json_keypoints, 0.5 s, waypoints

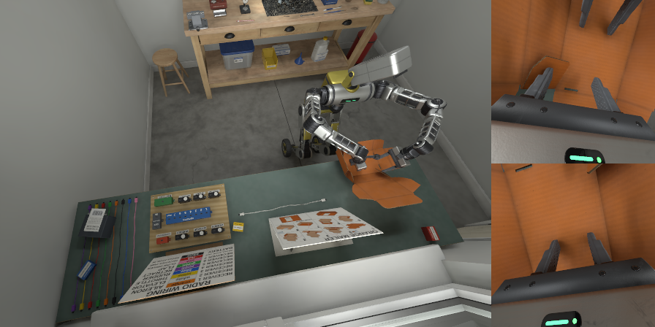R 491 -20 878, 0 43 -90, 100 1 0, 50. L 520 98 920, 0 -40 -92, -100 -1 0, 70. Base. Camera 840 -761 1941, -39 5 -92, 14 99 0
{"right": {"points": [491.2, -71.7, 986.1, 456.0, -20.3, 877.7, 526.2, -19.9, 877.8]}, "left": {"points": [520.2, 146.0, 1029.7, 475.1, 98.1, 919.7, 565.4, 98.8, 919.4]}, "base": [0.0, 0.0, 0.000]}

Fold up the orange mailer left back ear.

{"right": {"points": [491.3, -70.5, 973.8, 455.4, -19.8, 865.3, 525.7, -19.6, 864.9]}, "left": {"points": [507.0, 193.5, 1041.7, 481.6, 141.1, 933.8, 532.0, 141.5, 933.5]}}
